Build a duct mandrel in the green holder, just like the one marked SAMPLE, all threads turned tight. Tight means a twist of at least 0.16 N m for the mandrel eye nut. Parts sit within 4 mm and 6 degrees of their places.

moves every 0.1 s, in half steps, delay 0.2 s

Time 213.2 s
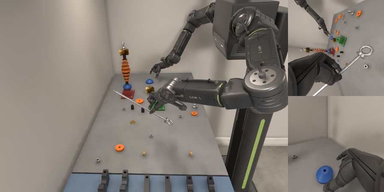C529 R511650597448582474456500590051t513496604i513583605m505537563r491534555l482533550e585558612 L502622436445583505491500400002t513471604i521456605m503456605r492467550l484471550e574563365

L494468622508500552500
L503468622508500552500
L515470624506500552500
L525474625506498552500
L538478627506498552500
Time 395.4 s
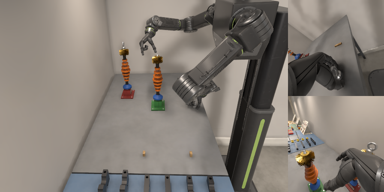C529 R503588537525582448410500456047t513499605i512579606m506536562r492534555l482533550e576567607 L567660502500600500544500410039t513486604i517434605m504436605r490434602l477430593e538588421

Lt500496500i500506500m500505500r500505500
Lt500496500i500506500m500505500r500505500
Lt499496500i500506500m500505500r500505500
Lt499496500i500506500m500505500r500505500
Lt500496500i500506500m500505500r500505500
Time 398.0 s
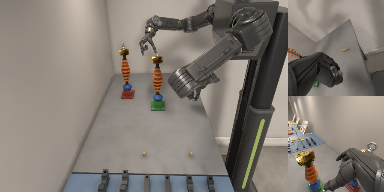C529 R503588537525582448410500456047t513499605i512579606m506536562r492534555l482533550e576567607 L564644501500600500544501410015t513476604i518449605m503448606r490454602l477427592e532580420

L416384480500496500500
L415386483500490500500
L422394483500478500500
L430406484500466500500
L437416484500456500500e496438489
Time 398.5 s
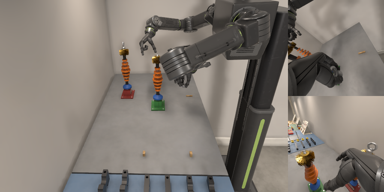C529 R503588537525582448410500456047t513499605i512579606m506536562r492534555l482533550e576567607 L547621498500600500546500411015t513476604i518449605m504448605r490454602l477428592e524558411

L444426485500452500500e495448496
L448430488498452501500e490434508
Re497500499 L450434488498450501500e490420519
L453436489498450501500e491410525
L453438489500450500500e496406523
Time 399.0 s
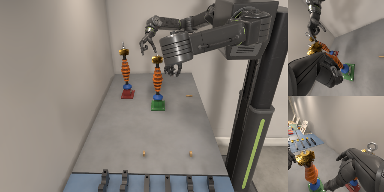C529 R503588537525582448410500456047t513499605i512579606m506536562r492534555l482533550e576567607 L534604495500600500569500427015t513476604i518449605m504448605r490454602l477428592e523545408

L454438491501450502500e501402527
L454436491501450502500e507396530
L453436494498450501500e513390536
L452434499500450500500e520388541
L451432515500450500500e525390557
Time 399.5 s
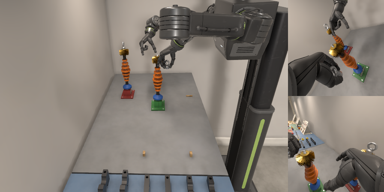C529 R503588537525582448410500456047t513499605i512579606m506536562r492534555l482533550e576567607 L524592493500600500589500455015t513476604i518449605m504448605r490454602l477428592e522526413

L454434532500452500500e527396574
L465446549498462501500e526412589
L479462557499472503500e523434592
L493478545e517460568
L500490525501492502500e509480538
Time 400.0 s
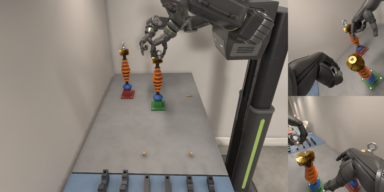C529 R503588537525582448410500456047t513499605i512579606m506536562r492534555l482533550e576567607 L514580497501600500599499487015t513476604i518449605m504448605r490454602l477428592e526505425

L502494508
hold
Lt499490497
hold
hold
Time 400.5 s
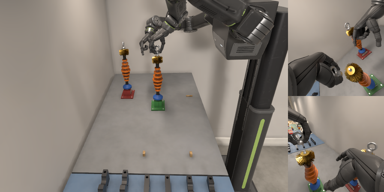C529 R503588537525582448410500456047t513499605i512579606m506536562r492534555l482533550e576567607 L513577503500600499600500494015t513476604i518449605m504448605r490454602l477428592e529499433

hold
hold
L504500495
hold
Lt501491498m500505498
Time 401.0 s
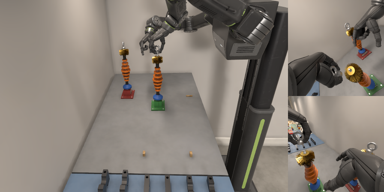C529 R503588537525582448410500456047t513499605i512579606m506536562r492534555l482533550e576566607 L513577503500600500600500494015t512476604i518449605m504448605r490454602l477428592e529499434

hold
hold
L504500516e506490524
L505500534e512482546
L504506545e510488556
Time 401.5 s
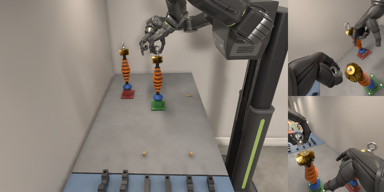C529 R503588537525582448410500456047t513499605i512579606m506536562r492534555l482533550e576567607 L513577503500600500600500494015t512476604i518449605m503448605r490454602l477428592e529499434

L503510544e506500552
L504510528
L502506512
hold
hold
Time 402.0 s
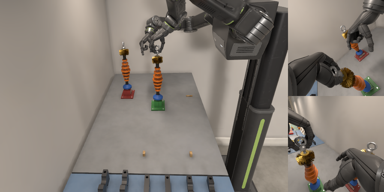C529 R503588537525582448410500456047t513499605i512579606m506536562r492534555l482533550e576567607 L514579511500600499600500494015t512476604i518449605m503448605r490454602l477428592e530498443

L504498498
hold
hold
L502500499
L501502497
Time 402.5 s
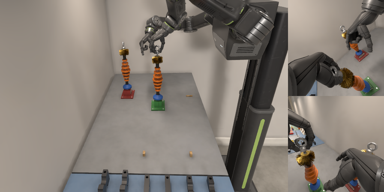C529 R503588537525582448410500456047t513499605i512579606m506536562r492534555l482533550e576567607 L514579511500600500600500494015t512476604i518449605m503448605r490454602l477428592e530498443

L501504497
L503506496
L504506498
L504506498
L502506499
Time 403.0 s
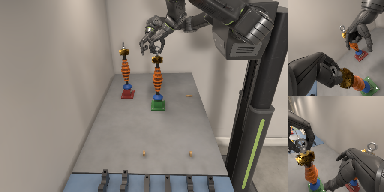C529 R503588537525582448410500456047t513499605i512579606m506536562r492534555l482533550e576567607 L514580511500600500600500494015t512476604i518449605m503448605r490454602l477428592e530498443

L501506497
L503506496
L503498496
hold
hold
hold
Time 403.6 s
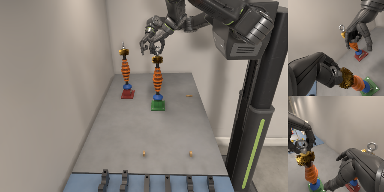C529 R503588537525582448410500456047t513499605i512579606m506536562r492534555l482533550e576567607 L514581511500600500600500494015t512476604i518449605m503449605r490454602l477428592e530499444

hold
hold
L504498498500516500500t502488497i499507498l500501500
L504498498500536500500t502483495i499509497m501506498
L504500498502572499500e491508439
L505500497502604499500t501483494l500501500
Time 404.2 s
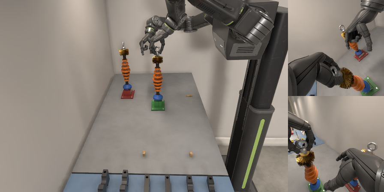C529 R503588537525582448410500456047t513499605i512579606m506536562r492534555l482533550e576567607 L514581511500600500600500493015t512476604i518449605m503449605r490454602l477428592e530499443

L506500494500628500500t499484494e492516402
L508500493500638500500t499485495m500507497e497514411
L506500494500632500500i500509497l500501500
L503498496503622501500e492530443
L502498499505616502500e469592435
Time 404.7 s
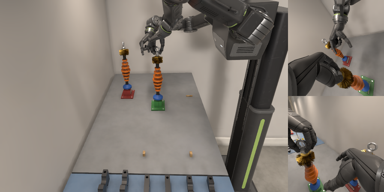C529 R503588537525582448410500456047t513499605i512579606m506536562r492534555l482533550e576567607 L514581511501600498572498431012t515474604i517450605m504448605r490454602l477430592e528501428

L499498498504616500500t497485495l500501500e455644438
L499498494504618498500
L502498492505606497500
L505498493504588495500
L505498497504556498500
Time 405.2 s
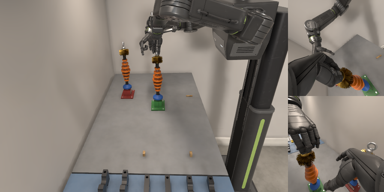C529 R503588537525582448410500456047t513499605i512579606m506536562r492534555l482533550e576567607 L514581511499600498499498400012t514474604i517450605m503448605r490454602l477432592e523517417

L506498499502530499500
hold
hold
Lt496485495m501508497l500501500
hold
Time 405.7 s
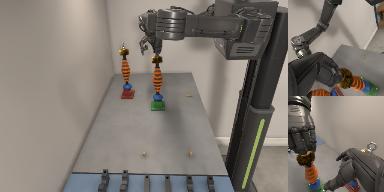C529 R503588537525582448410500456047t513499605i512579606m506536562r492534555l482533550e576567607 L515581510500600500461500408012t514474604i517450605m503448605r490454602l477432592e520529418

hold
Rt500499500i501502500m499500504r500500501
Rt500496499i502505499m499503517r500498510l501498505
Rt500493499i504508499m498520535r499510534l501500522
Rt500492499i504507499m498546537r496533545l497520538
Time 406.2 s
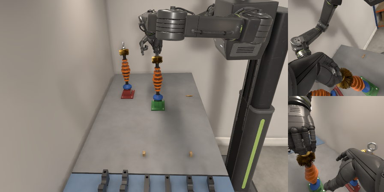C529 R503588537525582448410500456047t513498605i513580606m505536563r492534556l482533550e576567607 L515581510500600500460500408013t512475604i517451605m504448606r490454602l477433592e520529418

Ri503505499m499544523r498554533l493550532
Rm500533507r499546512l493550514
Rm500515500r501522501l497531498
Rr501510498l501511495
Rt500507501i500497501m500497499r500499499l501496502 Lt499488496i500505498m500506497
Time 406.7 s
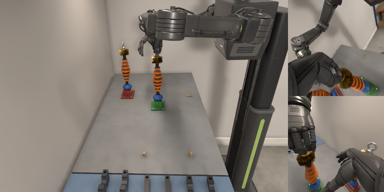C529 R503588537525582448410500456081t513490603i517589604m503579606r489573604l477565593e576567607 L515581510500600500460500408013t512475604i517451605m504448606r490454602l477433592e520529418

Rt500513501i500492501m500490499r500492499l500489503 Lt500496499i500502499m500502499
Rt500515501i500488501m500488500r500489500l499488502 Lt500501500i500499500m500499500r500499500l500499500
R502498499t500512500i500488500m500487500r500488500l500489500 Lt500501500i500499500m500499500r500498500l500498500
Rt500512500i500489500m500488500r500488500l500493499 L501500497t500502500i500498500m500498500r500497500l500497500
Rt500513500i500489500m500488500r500488500l500492499 Lt500502500i500498500m500498500r500497500l500497500
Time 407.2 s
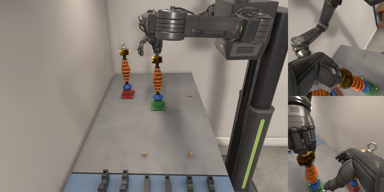C529 R503588537525582448410500456066t513501605i517581606m503580605r490580602l477571593e576567607 L515581510500600500460500408015t512476604i517450605m504447606r490454602l477433592e520529418

Rt500512500i500488500m500488500r500488500l500496500 Lt500506500i500493500m500494500r500493500l500495500
Rt500510500i500488500m500488500r500488500l500495500 Lt500511500i500487500m500489499r500483500l500491498
Rt500508500i500488500m500490500r500490500l500496500 Lt500515500i500483500m500485499r500478500l500489496
Rt500503500i500498500m500499500r500495500l500498500 Lt500517501i500481501m499483500r500482500l500488495
Ri500498500m500499500l500498500 Lt500518500i500483500m499483500r500483500l500491496
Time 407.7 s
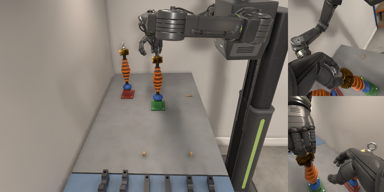C529 R503588537525582448410500456030t513519605i517562606m503561605r490561602l477560592e576567607 L515581510500600500460500408029t512482604i517442605m504440605r490445602l477425591e520530418

Ri500498500r500499500 Lt501517499i500485500m499483500r500484500
Rt500505499i500494499m500497500 Lt501512499i501487499m500487500r500484500l500498499
Rt500502500i500497500r500499500
Rt500503500i500498500m500499500
Rt500506498i500497499m500498499
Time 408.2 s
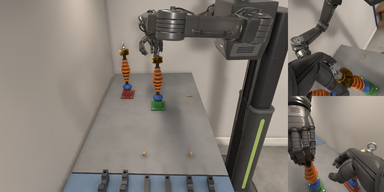C529 R503588537525582448410500456020t513523604i517555605m503556605r490555602l477556592e576567607 L515581510500600500460500408081t513508604i517414605m503413605r490415603l477412586e520530418

Rt500499500i500501500m500499500
Rt500498500
hold
L504498498
hold
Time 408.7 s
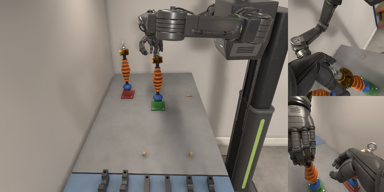C529 R503588537525582448410500456015t513526604i517554605m503554605r490555602l477556592e576567607 L515581510500600500460500408081t513510603i518413605m503411605r490410603l477412586e520530418

L504496498
L503490496
L503468496e503480501
L503444496
L501420497502496495500
L501408497503492489500
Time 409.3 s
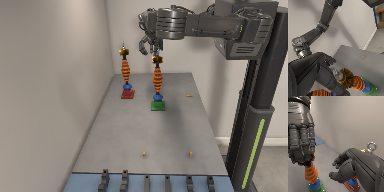C529 R503588537525582448410500456017t513525604i517554605m503554605r490555602l477556592e576567607 L515578510500600500460500408081t513510603i518413605m503411605r490410603l477412586e520529418

L498414492506484478500
L495432487510478472500e506494481
L488454479513474465500e506508469
L485470472514472463500
L482486467513472461500
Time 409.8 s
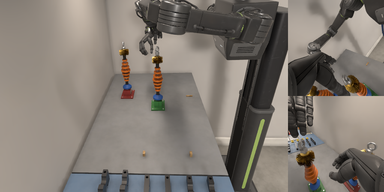C529 R503588537525582448410500456017t513525604i517554605m503554605r490555602l477556592e576567607 L514563510511599504469507405081t513510603i518413605m503411605r490410603l477412586e522524416

R502498495501498502500 L481498465513472461500
R496488484503486505500 L481510465514470463500
R488476470506472511500 L483518468514470463500
R483468461508462514500 L484522470512470464500
R484466459510456515500 L485526472511472462500
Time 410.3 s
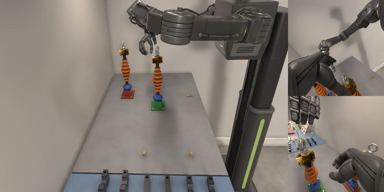C529 R502587536526583450412499453017t513525604i517554605m503554605r490555602l477556592e576567607 L511561504534592518492522403081t513510603i518413605m503411605r490410603l477412586e523529408

R487466459511454517500e431496465 L486526474513472461500
R491466462510454518500e435482469 L488528474514472463500e517560465
R494468464510454518500e438470475 L489528476514470463500e523560467
R495468466510454518500e443464474 L492530477512470464500e521564468
R498470467510454518500e444462473 L493532479511470462500e524570469
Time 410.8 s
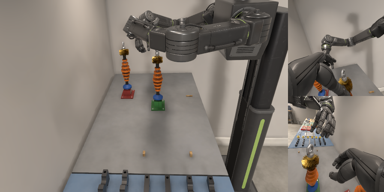C529 R499581529530588464431494428017t513525604i517554605m503554605r490555602l477556592e563567600 L508566500552578534518529406081t513510603i518413605m503411605r490410603l477412586e526539400

R498470467510454515500e447460474 L494532481511470462500e527570474
R502470470510456515500e450458475 L494534481513472461500e529570475
R506468469509456516500e454456475 L492534481514472463500e532570476
R509470470510454518500e459456475 L495534482514470463500e534568479
R511470471510454518500e461454475 L496534484514470463500
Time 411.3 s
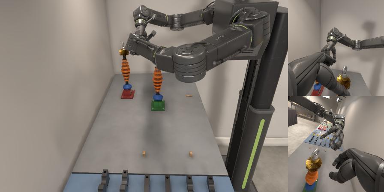C529 R498576523529594480457494410017t513525604i517554605m503554605r490555602l477556592e552560595 L506572496561560552545528415081t513510603i518413605m503411605r490410603l477412586e531552394

R513470474510454518500e465446478 L496536484514470463500e537558480
R518470474509454516500e469438481 L496538484514470463500e539558483
R519472476510456515500e473432483 L497540486512470464500e542562486
R522472479510456515500e477430483 L499540487511472462500e544562489
R525474479510456515500e481430483 L502542492513472461500e545562494
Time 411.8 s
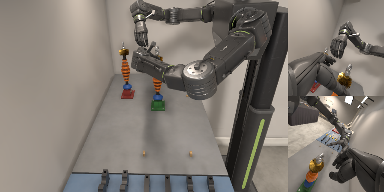C529 R500570518521598494489497401017t513525604i517554605m503554605r490555602l477556592e545550591 L505578493561538569567521429081t513510603i518413605m503411605r490410603l477412586e539565389

R529474482510454518500e484430484 L505544497513470461500e545560496
R532474483510454518500e489432483 L511542508514470463500
R534474483509454516500e489434481 L517536518513472465500
R537476484510454515500e496432484 L514524517509480475500
R541478487510454515500e498436483 Le514520504
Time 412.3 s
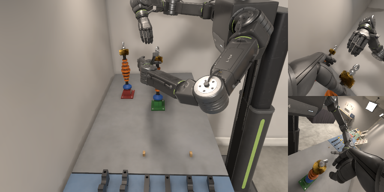C529 R504566515511599505517504402017t513525604i517554605m503554605r490555602l477556592e542536588 L505585493554518582582508444081t513510603i518413605m503411605r490410603l477412586e548577387

R545484487509456516500e501440486
R548490487509454516500e502450487
R544506489509456516500e499462487
R537518493510458515500e500468488
R526520497508470510500e499480489
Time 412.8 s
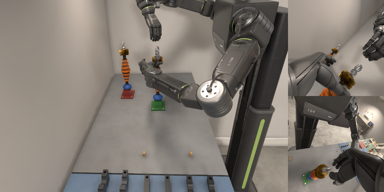C529 R513562512495599514549514414017t513525604i517554605m503554605r490555602l477556592e542523586 L506588495548509587587500452081t513510603i518413605m503411605r490410603l477412586e551581387

hold
hold
hold
hold
hold
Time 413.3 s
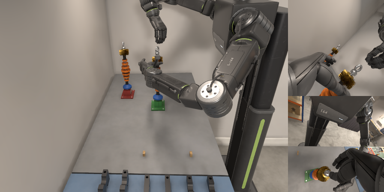C529 R516565511488598516561521424017t513525604i517554605m503554605r490555602l477556592e542519584 L506588495548509587587500452081t513510603i518413605m503411605r490410603l477412586e551581387

hold
L503498501
L504498503
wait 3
L512500518t499493501i500502501m500503500r500503500l500502501
Re501490497 L522502536t499491501i500505500m500505500r500505500l500503502
L529504553t500492501
L532506558t500495500i500504500m500505500r500503499
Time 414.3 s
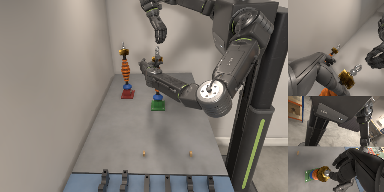C529 R516565511488598516561520424017t513525604i517554605m503554605r490555602l477556592e542519584 L506588496548509587587500452081t513509604i518413605m503411605r490411603l477413586e551581388

L530504554t500495500i500505500m500505500r500503499l500503502
L529504548t500496500i500506500m500505500r500504500l500504502
L520502532t500495500m500505500r500505500
Lt500495500i500505500m500505500r500506500l500503501
Lt500495500i500505500m500505500l500503501
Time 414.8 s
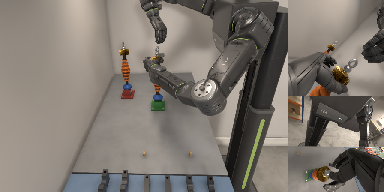C529 R516565511488598516561520424017t513525604i517554605m503554605r490555602l477556592e542517584 L512589507548509587587500451064t513498605i518423605m504419605r490418602l476417589e547582392

Lt500496500i500505500m500505500r500505500
Lt500496500i500505500m500505500r500505500l500506502
Lt500501500i500501500m500505500r500505500l500510502
Lm500505500r500505500
Lt500499500i500501500m500500499r500506500l500506500
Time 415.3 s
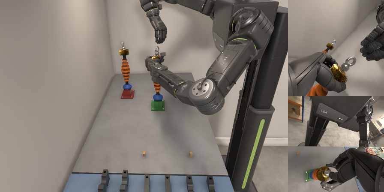C529 R516565511488598516561520424017t513525604i517554605m503554605r490555602l477556592e542517584 L513589509548509587587500452052t513493605i518428605m504427605r490426602l476422590e546582393

Lt501489500i500505500m500501500
Lt501480498i500509499m500502499r500502500
Lt501477497i500511499m500505499r500503500
Lm500506499
Li499513499m500507499l500501500
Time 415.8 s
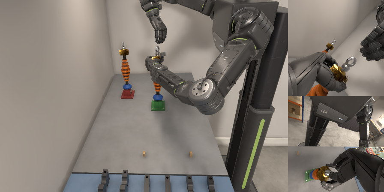C529 R516565511488598516561520424017t513525604i517554605m503554605r490555602l477556592e542517584 L513589509548509587587500452050t513492605i518430605m504429605r490430602l477432592e546582393

hold
R502500499500498500500 Lt500479497
R502506499498486501500e496496493 Li500513499r500504500
R503514501499472503500e495488487
R502518504499462503500e492486481
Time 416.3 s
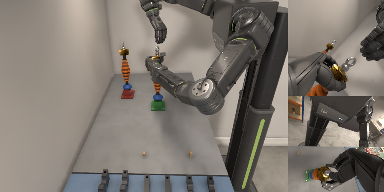C529 R516565511488598516562520424017t513525604i517554605m503554605r490555602l477556592e542517584 L513589509548509587587500452049t513491605i517430605m503430605r490430602l476433592e546582393

R502522504501460502500e490484478
R502528504500464500500e490486478
R502538504500474500500e494484481
R501542502500484500500e495486482
R501542502e496486484
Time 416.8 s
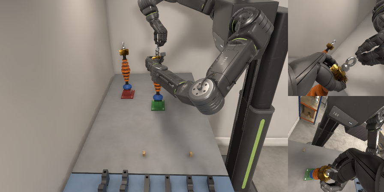C529 R516569512483598512578521441017t513525604i517554605m503554605r490555602l477556592e541515581 L513589509548509587587500452049t513492605i518430605m503430605r490430602l476433592e546582393

R503530501e497490490
hold
hold
hold
R503500501
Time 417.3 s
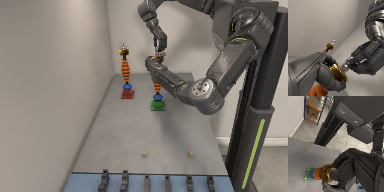C529 R516576512483598511581521445017t513525604i517554605m503554605r490555602l477556592e540512578 L513589509548509587587500452049t513492605i518430605m503430605r490430602l476433592e546582393

hold
Lt499478497
hold
R504500498500512500500t500504500i500495500m500495500r500495500l500495500
R504500498500534500500
R504498495500566500500i500494500m500495500r500495500l500495500e519486517
R504498491500600500500t500503500i500494500m500495500r500495500l500495500
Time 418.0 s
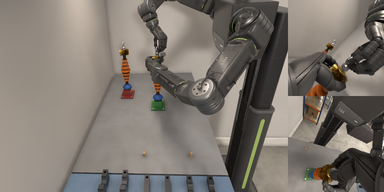C529 R516576512483598512579521442013t513526604i517552606m503552605r490552602l477554592e540512578 L513589509548509587587500452049t512492605i518430605m503430605r490430602l476433592e546582393

R503498489500624500500t500499500i500494500m500495500r500495500l500495500e538456520
R502498487500636500500i500494500m500495500r500499499l500494500
R499498487500642500500t501506498i500498498m500499499r500498499l500495500e541442505
R498498488498644501500t502515496i500495497m500499498r500498499e535452501
R494498489498644501500t503521493i499493496m501496497e524466498
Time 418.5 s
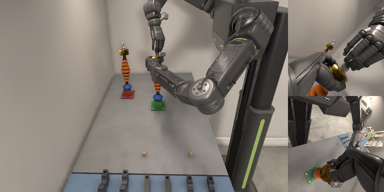C529 R516576510496598522520522405007t512525605i517544606m503546606r489549603l476545592e546506582 L513589509548509587587500452049t512492605i518430605m503430605r490430602l476433592e546582394

R492498490496644502500t502520493i499492496m501495497e512476493
R491498491497644504500i499490495m501493497r501497499l500499500e499484485
R489498492497644504500t502516494i500489495
R485498494498644505500
R486498499500644504500t503517494
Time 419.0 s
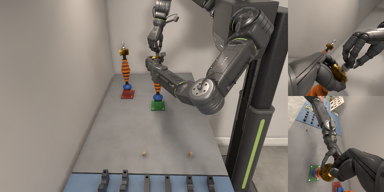C529 R515577508516597516431523432003t512530604i517545605m504547605r489548602l476543592e551499582 L513589509548509587587500451049t512492605i518430605m503430605r490430602l476433592e546582394

R487498501500636504500e486458421
R490496503502622504500e488464424
R493496504502594504500e490474440
R497496504501558502500e492486461
hold
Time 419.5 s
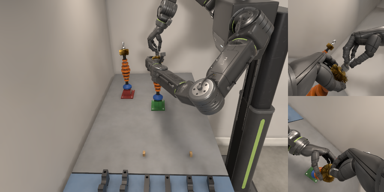C529 R513577507522598496403522514002t512530604i519544605m504546605r490547602l476542592e548492570 L513589509548509587587500452049t512492605i518430605m503430605r490430602l476433592e546582393

R501498502t504514495i498491497m500496498
Rt503511496i498493497
Rt503511496
hold
Rm500498499r500499500
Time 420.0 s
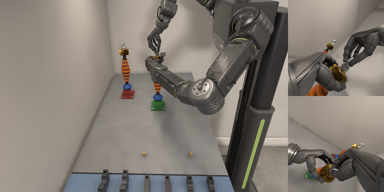C529 R512576508520598493407521531003t512530604i517545605m504545605r490547602l476542592e548490565 L513589509548509587587500452049t512492605i518430605m503430605r490430602l476433592e546582393

Rt502508497i500495498
R503498501501502502500t501502500i500499500m500499500r500500499
R503498501501500502500t500499500i500501500m500501500r500501500l500501500
R503496501501494502500t500499500i500501500m500502500r500502500l500502500
R504492500500482500500t500498500i500502500m500503500r500503500l500503500
R505484497500460500500t500498500i500503500m500503500r500503500l500503500
R508476498500434500500t500496500i500506500m500506500r500506500l500505500
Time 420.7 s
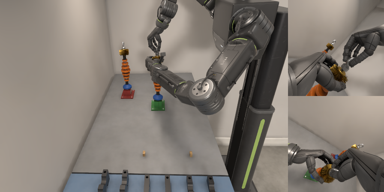C529 R512576508519598494407521531006t512528604i517546605m504546605r490547602l476543592e548489565 L513589509548509587587500452049t512492605i518430605m503430605r490430602l476433592e546582393

R511470496500398500500t501498500i500506500m500506501l500510500e521522568
R517470498500370500500e523538583 Lt501478497m500506500r501504499
R518478499500352500500e516556587
R517488502498344501500l501503500e504574582
R515494506497340499500e493586570
